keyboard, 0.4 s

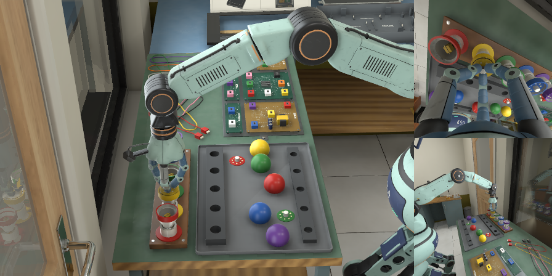R -124 957 1219, 0 100 1, 8 0 100, 8, tips 0 -11 146, 10 6 146, -11 6 146. Base. Camera 1061, -2 56 83, 100 3 0

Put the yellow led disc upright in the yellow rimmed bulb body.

> f8 x8
